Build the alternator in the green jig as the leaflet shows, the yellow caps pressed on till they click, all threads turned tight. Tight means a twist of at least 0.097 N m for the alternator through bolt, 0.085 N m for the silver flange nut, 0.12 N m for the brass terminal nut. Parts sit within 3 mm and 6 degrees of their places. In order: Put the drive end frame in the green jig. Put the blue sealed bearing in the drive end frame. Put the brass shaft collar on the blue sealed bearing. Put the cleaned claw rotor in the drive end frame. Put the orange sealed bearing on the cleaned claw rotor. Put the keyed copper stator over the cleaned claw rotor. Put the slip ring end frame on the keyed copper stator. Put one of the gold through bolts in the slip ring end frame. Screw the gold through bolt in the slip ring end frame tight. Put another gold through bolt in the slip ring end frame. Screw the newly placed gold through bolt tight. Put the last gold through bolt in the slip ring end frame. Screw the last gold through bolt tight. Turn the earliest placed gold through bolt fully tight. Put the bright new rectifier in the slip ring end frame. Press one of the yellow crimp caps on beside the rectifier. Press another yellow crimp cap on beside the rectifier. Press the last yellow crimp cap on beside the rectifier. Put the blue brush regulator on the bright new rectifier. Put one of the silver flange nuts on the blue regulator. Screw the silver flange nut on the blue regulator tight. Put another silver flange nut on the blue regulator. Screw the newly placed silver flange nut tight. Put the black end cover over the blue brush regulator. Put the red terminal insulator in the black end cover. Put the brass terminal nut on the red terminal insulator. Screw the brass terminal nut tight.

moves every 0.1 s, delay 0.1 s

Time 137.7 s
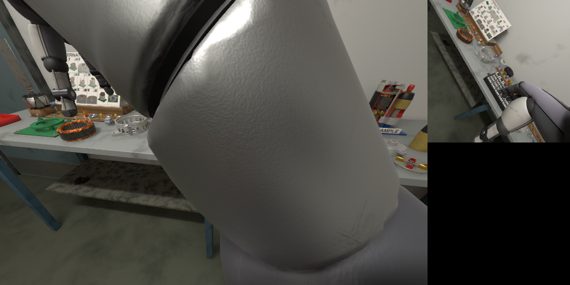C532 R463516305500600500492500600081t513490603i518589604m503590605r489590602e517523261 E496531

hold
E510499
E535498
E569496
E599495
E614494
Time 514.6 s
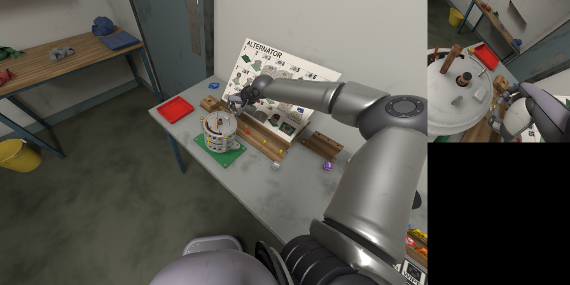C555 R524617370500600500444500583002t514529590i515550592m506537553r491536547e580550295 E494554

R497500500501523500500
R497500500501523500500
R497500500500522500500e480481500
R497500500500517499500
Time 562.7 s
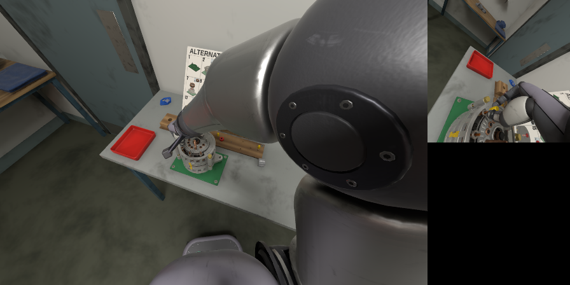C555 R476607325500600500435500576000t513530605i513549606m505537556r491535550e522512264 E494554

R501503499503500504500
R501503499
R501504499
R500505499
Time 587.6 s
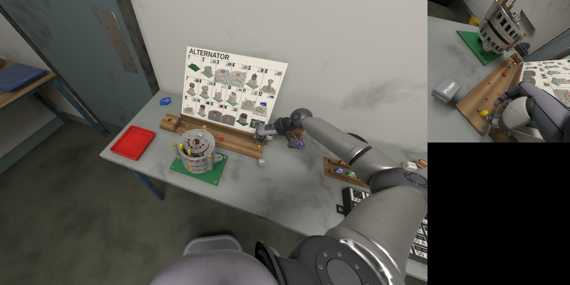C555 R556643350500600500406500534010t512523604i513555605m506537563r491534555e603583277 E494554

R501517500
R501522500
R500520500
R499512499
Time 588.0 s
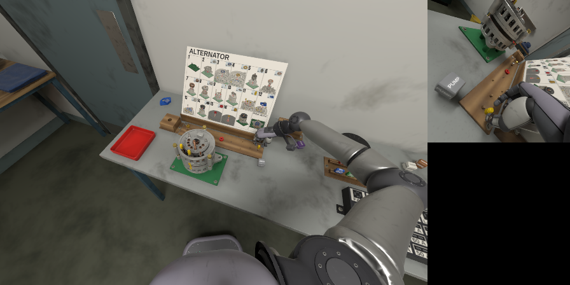C555 R556648351500600500406500534010t512523604i513555605m506537563r491534555e602585278 E494554

hold
hold
Rt500504500i500496500
Rt500505500
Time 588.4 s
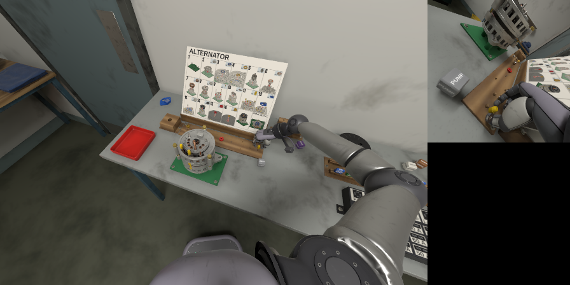C555 R556650351500600500406500534010t512523604i513555605m506537563r491534555e602586278 E494554

R499499500t500505500i500495500
Rt500505500i500495500
Rt500504500i500495500
Rt500501500i500498500
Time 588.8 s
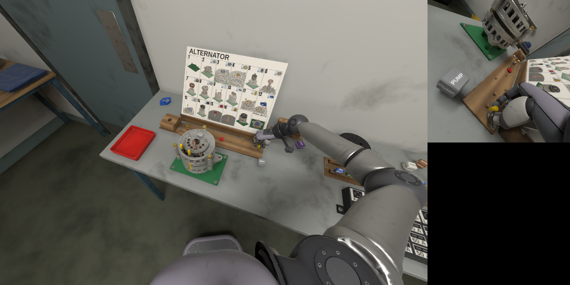C555 R556650351500600500406500534002t512528605i513550606m506537563r491534555e602586278 E494554

Rt501505498i501495498m500500499
Rt501509496i502491496m500500497r500500497
Rt501510496i502491496
Rt501510497i502491497m500500497
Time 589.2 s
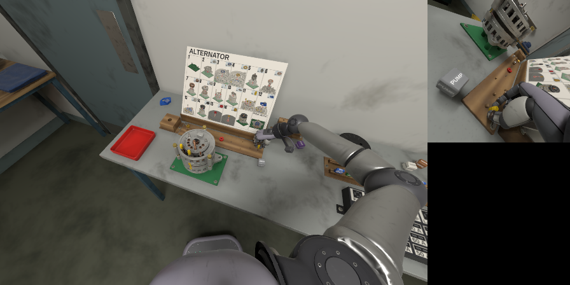C555 R556650351500600500406500534001t513529604i514548605m506537561r491534554e602586278 E494554

Ri501491497m500500497r500500498
Rt501508498i500492498r500500498
Rt501504499i500495499m500500497r500500498
Ri501496499r500501498
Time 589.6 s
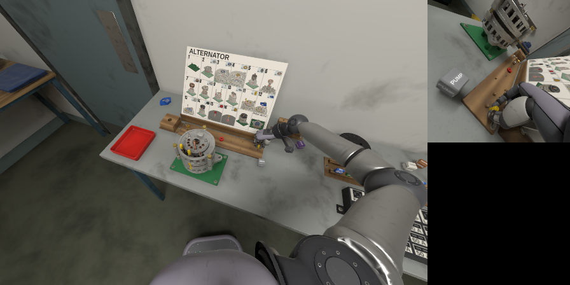C555 R556650351500600500406500534000t512530604i513549605m506537558r491534551e602586278 E494554

Rt501504499
R498494498501501500500r500501500
R495485497501503500500
R486474493500508500500
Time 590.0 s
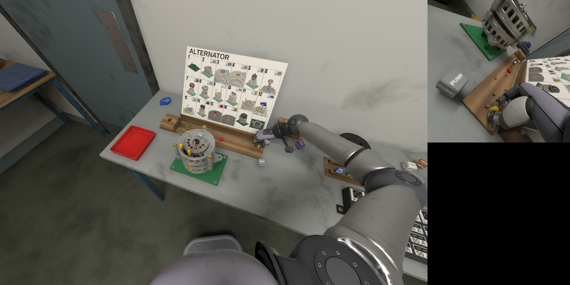C555 R556650350500600500406500534001t513529604i514549606m506537556r491535550e602585278 E494554

R474463487500514500500
R464456482500520500500
R457452479500524500500i500495498m500500501
R455451478500526500500t501506499i500494498
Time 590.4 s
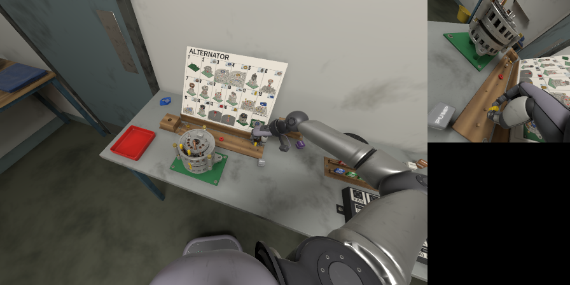C555 R548638347500600500413500549001t513529604i514549606m506537556r491535550e604581275 E494554

R455450478500526501500t501507498i500493498m500500499r500500499e502490496
R455450478500527501500t501508498m500500498
R455450478500527501500t501509497i501491497r500501498
R454452477500528501500t502510497i502490496m500500498
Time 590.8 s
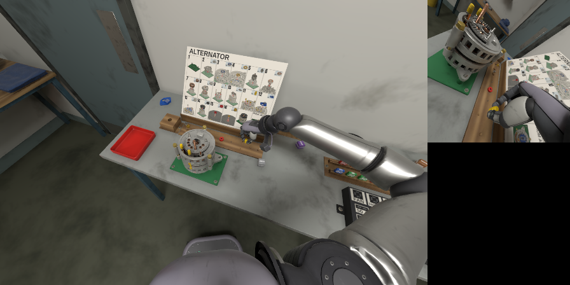C555 R534623339500600500430500571001t513530604i513549606m506537555r491535549e606577273 E494554

R451455476500528501500m500500498r500501498
R448462475500530501500
R444470473500533500500i501491497e458486552
R441480472500535500500
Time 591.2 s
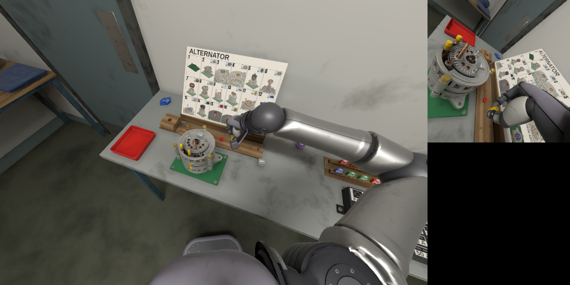C555 R518609332500600500455500589000t513530604i514548605m506537553r491536547e600573282 E494554

R438489470501536501500
R442497472501534501500
R450504475501530501500e429479539
R464506482500522500500e445478524
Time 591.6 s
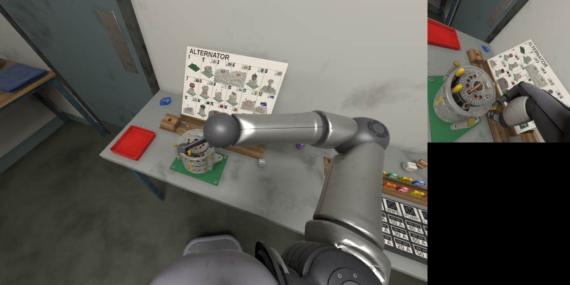C555 R500605322500600500492500600000t513530604i513548605m506537553r491536547e581568300 E494554

R480505489
hold
R498501498t500508497i501492497m500501499
Rt500504499i501495499m500501500
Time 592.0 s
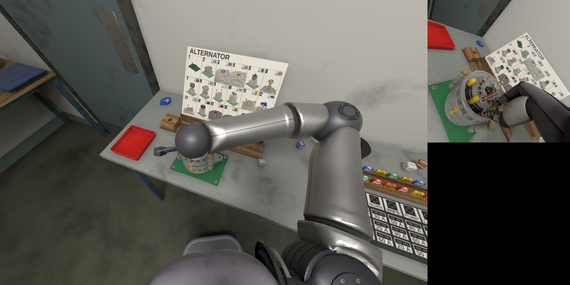C555 R493607319500600500507500600000t513530604i513548605m506537553r491536547e567562306 E494554

Rt500503499i500496499m500500502r500499502
Rt501504499i501496499
Rm500499503r500499502
Rr500499502
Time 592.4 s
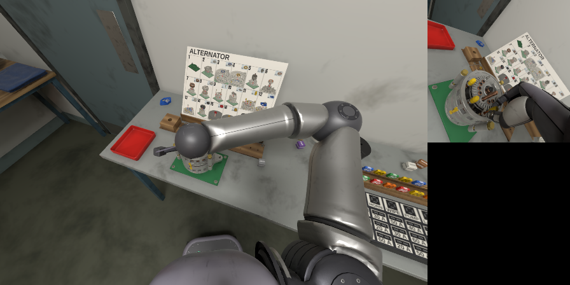C555 R493607319500600500507500600001t513529604i513549606m506537555r491536549e567562306 E494554

R499500500
hold
R499500500
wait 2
R499500499501500500500
R499502498503500500500e498494499
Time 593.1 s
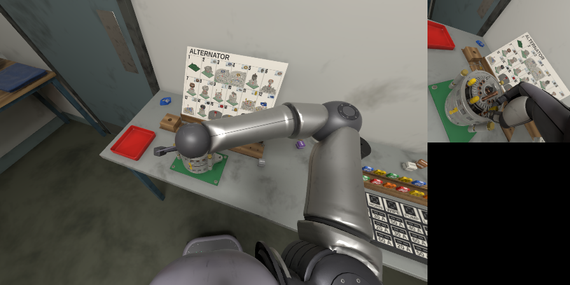C555 R493607319500600500507500600001t513529604i514549606m506537556r491535550e567562306 E494554

R499504498504500500500e499492499
R499505498e499492499
R499505498e499494499
R499505499
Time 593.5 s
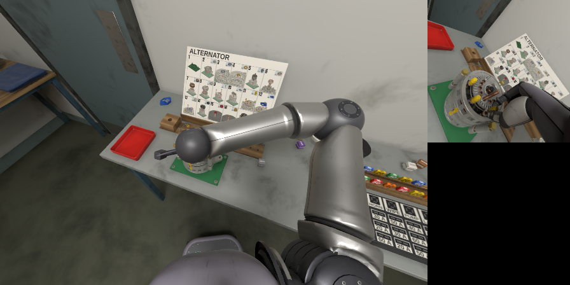C555 R493609319500600503507497600001t513529604i514549606m506537556r491535550e566561306 E494554

R500505499
R499505500
R499505500
R499506500
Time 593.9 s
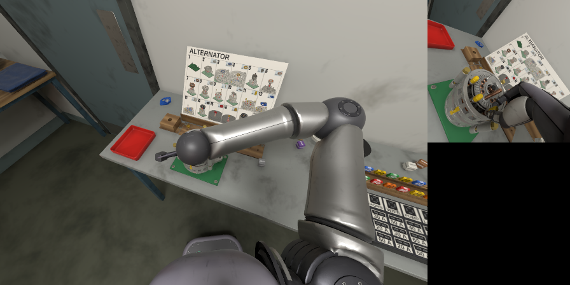C555 R493610319500600504507496600001t513529604i514549606m506537556r491535550e566560305 E494554

R499505499
hold
hold
hold
Rt500502499i500498499
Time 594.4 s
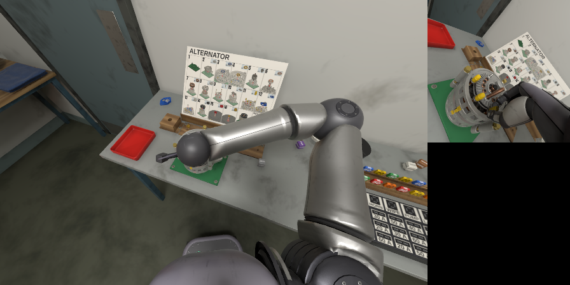C555 R493612319500600504507496600001t513529604i514549606m506537556r491535550e566560306 E494554

Rt500499500i500499500
Rt500498500i500501500
Rt500497500i500503500
Rt500496500i500504500
Rt500497500
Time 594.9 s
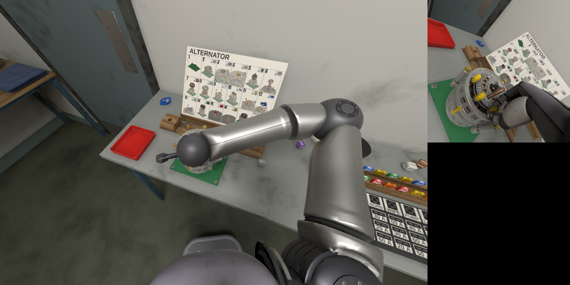C555 R493612319500600504507496600004t513527604i514551606m506537556r491535550e566561306 E494554

Ri499503500m500500502r500500502
Rr500499503
R500495500r500499504
R500488500m499500502
R500483500499500500500r500500502
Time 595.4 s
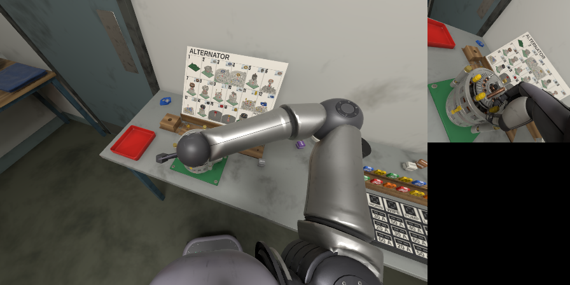C555 R493612319500600504507496600008t513525604i513554606m506537558r491534553e566560306 E494554

R500485500497500500500
R500490501m500500502
R500495501i500499500
R500498500499500500500m500500502
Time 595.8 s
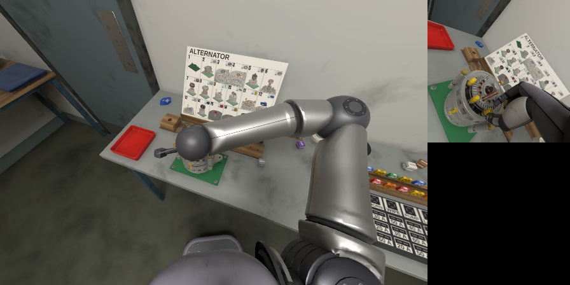C555 R493607319500600501507499600008t513525604i513555606m505537560r491534555e567558305 E494554

Rm500500502
Rt500504500i501494500
hold
Rt500504500i501493500
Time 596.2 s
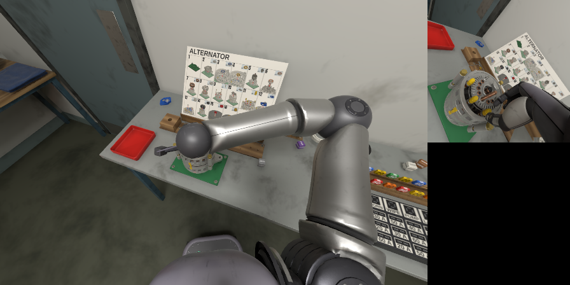C555 R493607319500600501507499600007t513525604i513553606m505537562r491534555e567558305 E494554

Rt500504500i501494500
Rt500504500i501494499
Rt500504500i500495499
Rt500504500
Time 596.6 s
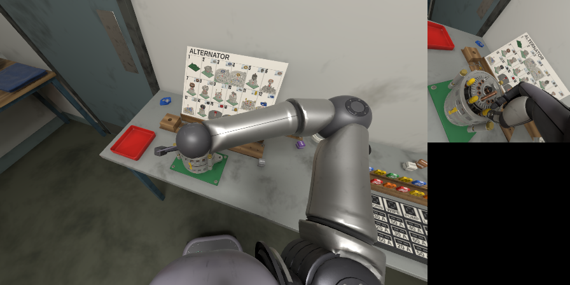C555 R493607319500600501507499600000t513530604i514545606m505537562r491534555e567558305 E494554

Rt500504500
R499501500t500505500
R499503500t500504499i501496499
R499506499t501508497i502491497m500500498r500500498
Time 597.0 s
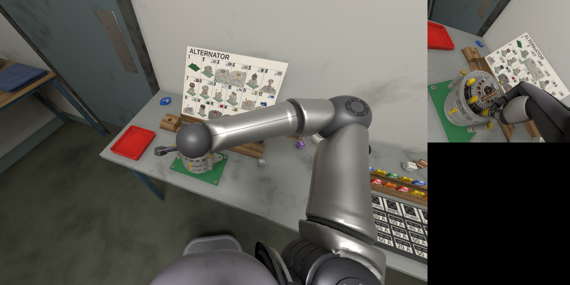C555 R493607319500600501507499600000t513533605i514544606m505537562r491534555e567558305 E494554

R499508499t500505498i501493498m500500497
R499508499t501506498i501492498r500500497
Rt501510496i501488495m500500497
Rm500500497r500500498
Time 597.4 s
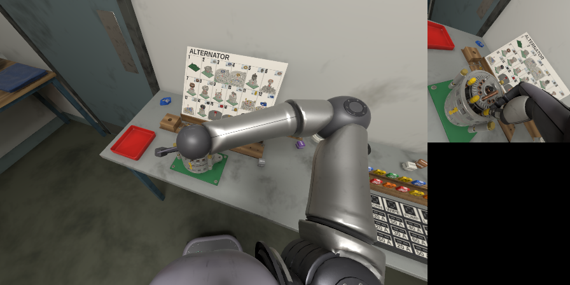C555 R493608320500600501507499600000t512535604i514543605m505537560r491534553e567559305 E494554

Rr500500498
Ri502489496m500500497r500500498
Rr500500498
R500505500m500500498r500501498
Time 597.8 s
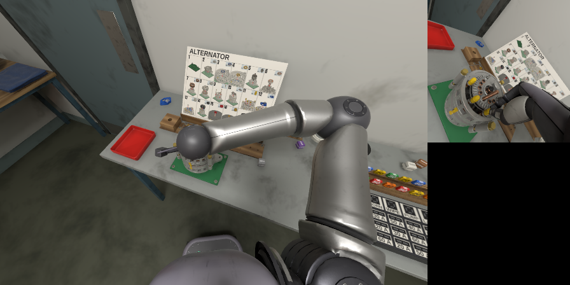C555 R493608320500600501507499600000t512535604i514543605m505537556r491534550e567559305 E494554

R500501500m500500498r500501498
R500496501m500500498
R501489510499501501500m500501498r500501498e506499498
R503484522500501504500r500501499e511501496
R505485538501502507500t501503499i500498499m500500501r500500501e516506495
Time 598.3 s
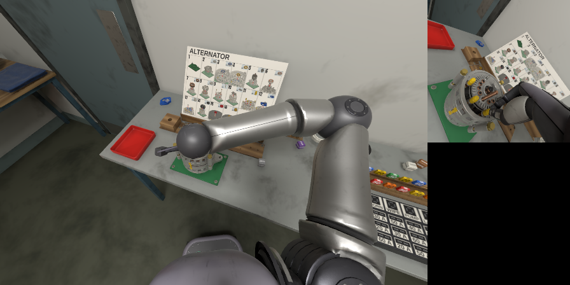C555 R493607320500600500507500600000t512534604i514542605m505537553r491535548e567558305 E494554

R507491551501502509500t501490501i499512501m500499506r500499504e519509494
R509496559501502510500t501481500i499522500m500500507r500499504e516513495
R509499562501502510500t501482500i499522500m500501506r500499505
R508499558502502510500t500487500m500500502r500500505
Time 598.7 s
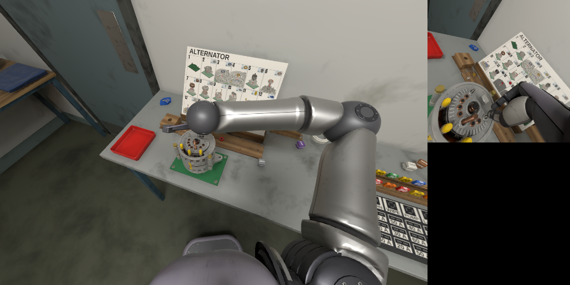C555 R495604334491600501509500600003t513527605i513550606m505537558r491535550e573561303 E494554

R507500550502502509500m500500502r500499504
R504499533m500499502
R502499517
hold
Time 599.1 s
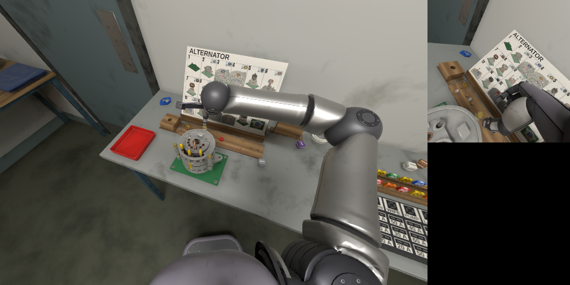C555 R497603351481598502511500599024t513514605i513565606m505537561r491534555e575563302 E494554

hold
hold
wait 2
B500501499
B501506497
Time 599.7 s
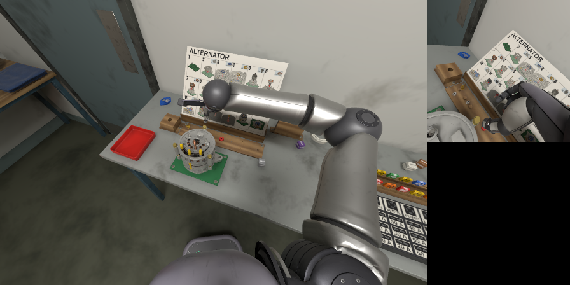C555 R497603353480598503512500599024t513514605i513565606m505536562r491533555e575563302 E494554

B503513494
B506521491
B508528488
B510534485
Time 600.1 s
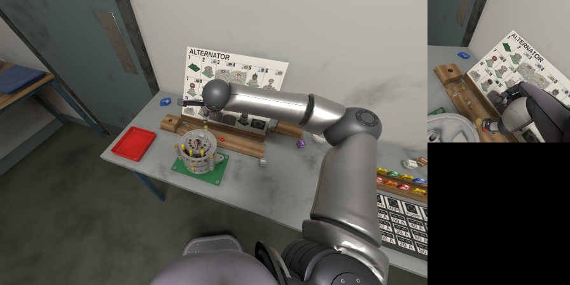C555 R497603353480598503512500599024t513514605i513565606m505536562r491533555e574563303 E494554

B511541483
B513546480
B514552477
B516557475
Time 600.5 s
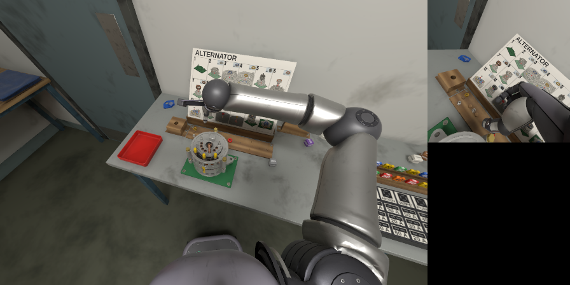C555 R497603353480598503512500599024t513514605i513565606m505536562r491533555e574563303 E494554

B518562473
B519565471
B520568470
B521571469
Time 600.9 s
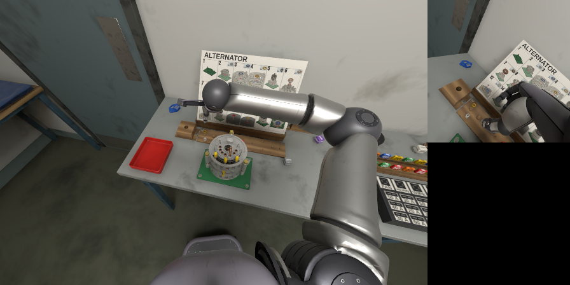C555 R497603353480598503512499599024t513514605i513565606m505536562r491533555e575563303 E494554

B522573468
B522574467
B521574467
B521574467
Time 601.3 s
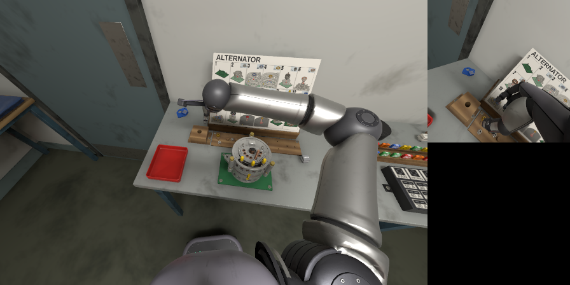C555 R497603353480598503512500599024t513514605i513565606m505536562r491533555e575563303 E494554

B521573468
B521571469
B520569470
B519566471
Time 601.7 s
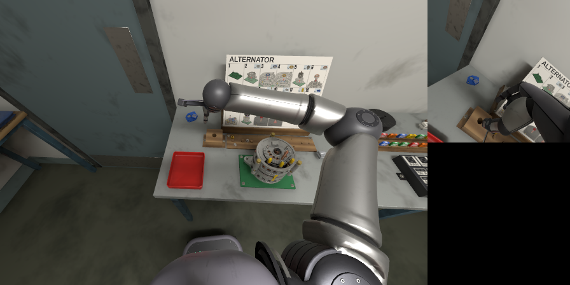C555 R497603353480598503512499599024t513514605i513565606m505536562r491533555e575563303 E494554

B518562472
B517558474
B515553476
B513548479
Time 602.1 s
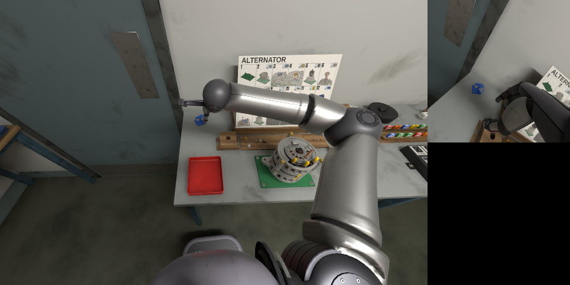C555 R497603353480598503512500599024t513514605i513565606m505536562r491533555e576563302 E494554

B512542482
B510536485
B508529487
B506522490
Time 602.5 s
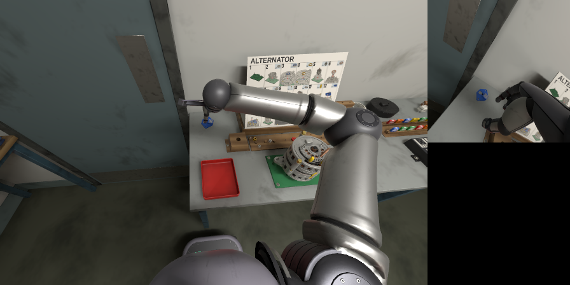C555 R498603353481598503512500599024t513514605i513565606m505536562r491533555e576563302 E494554

B504515493
B502508497
hold
hold
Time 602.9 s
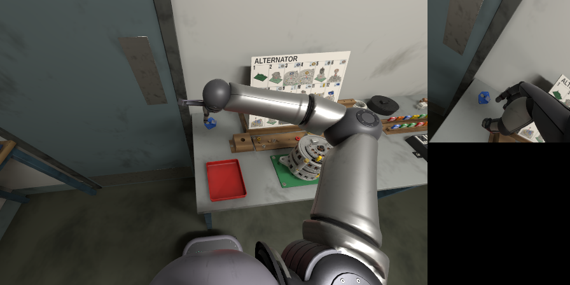C555 R498603353481598503512500599024t513514605i513565606m505536562r491533555e576563302 E494554

hold
hold
hold
R500509510500500501500
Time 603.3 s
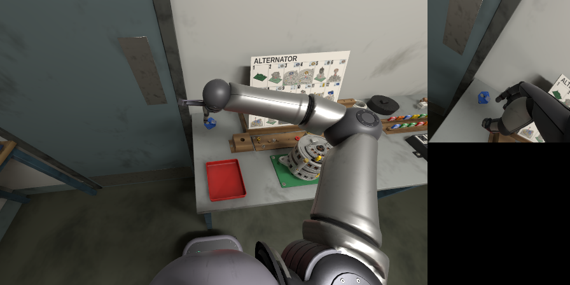C555 R497603353480598503512500599024t513514605i513565606m505536562r491533555e575563302 E494554

R502520521500500502500
R504532533500500503500
R504538540501500504500
R505542543501500504500e492524506
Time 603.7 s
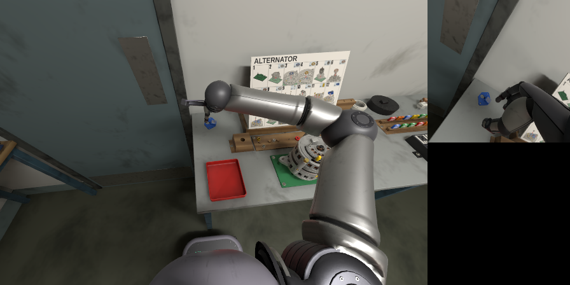C555 R498608358479598502512500599024t513514605i513565606m505536562r491533555e574566303 E494554

R505543544501500504500e489527507
R506543544501500504500
R505543544501500504500
R505543544501500505500
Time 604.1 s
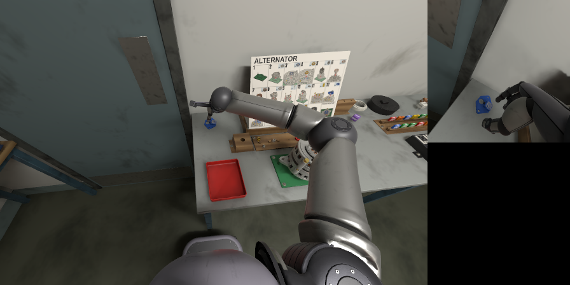C555 R499622372474597503512500599024t513514605i513565606m505536562r491533555e571574305 E494554

R505542543501500504500
R504539536501501504500
R503533528
R501522516
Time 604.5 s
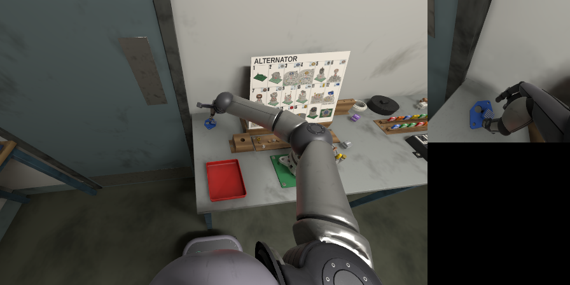C555 R501636386470595503511501599024t513514605i513565606m505536562r491533555e563581307 E494554

R500511507501500501500
hold
hold
hold
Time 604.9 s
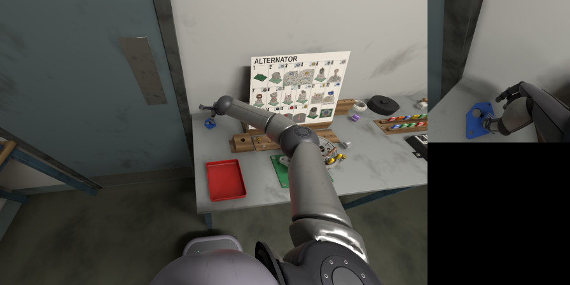C555 R501642391468595504512500599024t513514605i513565606m505536562r491533555e560584308 E494554

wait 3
R499498499
hold
hold
R499510499
R500522498500501500500e496514499
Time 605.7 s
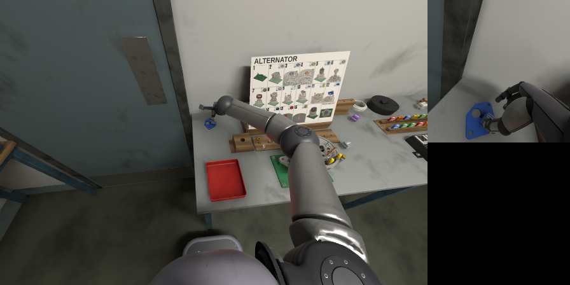C555 R501642391468595504512500599024t513514605i513565606m505536562r491533555e560584308 E494554

R500529498
R500526498
R500516499
hold
